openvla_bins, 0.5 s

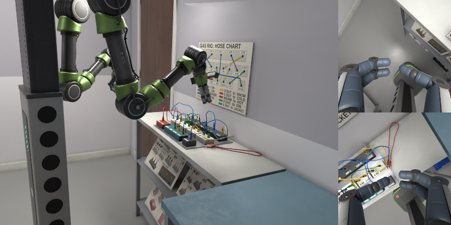R 178 -47 1226, 28 93 22, -7 25 -97, 16, tips 0 -18 130, 12 16 130, -12 16 131. L -305 -120 1574, -13 83 55, 87 37 -34, 16, tips 0 17 130, 12 -16 131, -12 -16 130. Base. Camera 1334, 3 -97 -24

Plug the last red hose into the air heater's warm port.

128 128 128 128 128 128 33 128 128 128 128 128 128 128 128 128 128 128 128 128 128 128 33 128 128 128 128 128 128 128 128 128 122 63 129
